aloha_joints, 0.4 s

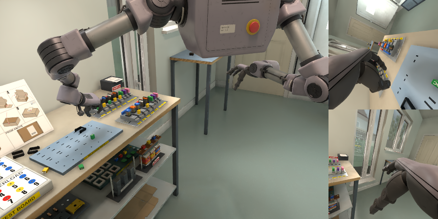R joints -46 11 139 17 -26 17, 316 -239 211, 45 38 -81, 89 -17 42, 96, tips 15 -12 123, 26 105 124, 5 106 125, -16 106 122, -40 102 103. L joints -32 70 93 138 -27 -123, 367 494 112, 49 7 -87, -43 88 -18, 18, tips 15 -24 124, 22 -69 125, 5 -44 74, -11 -40 66, -27 -38 59. Torso joints 641. Base. Camera -793 425 655, 87 -22 -44, -26 -96 -3
[-0.552, 1.216, 1.632, 2.400, -0.479, -2.146, 0.18, 0.015, -0.024, 0.124, 0.022, -0.069, 0.125, 0.005, -0.044, 0.074, -0.011, -0.040, 0.066, -0.027, -0.038, 0.059, -0.799, 0.200, 2.420, 0.301, -0.452, 0.297, 1.00, 0.015, -0.012, 0.123, 0.026, 0.105, 0.124, 0.005, 0.106, 0.125, -0.016, 0.106, 0.122, -0.040, 0.102, 0.103, 0.641, 0.000, 0.000, 0.000]

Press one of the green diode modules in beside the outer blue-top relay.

[-0.550, 1.170, 1.650, 2.390, -0.418, -2.251, 0.18, 0.015, -0.024, 0.124, 0.022, -0.069, 0.125, 0.005, -0.044, 0.074, -0.012, -0.041, 0.065, -0.027, -0.038, 0.059, -0.799, 0.200, 2.420, 0.300, -0.452, 0.298, 1.00, 0.015, -0.012, 0.123, 0.026, 0.105, 0.124, 0.005, 0.106, 0.125, -0.016, 0.106, 0.122, -0.040, 0.102, 0.103, 0.641, 0.000, 0.000, 0.000]
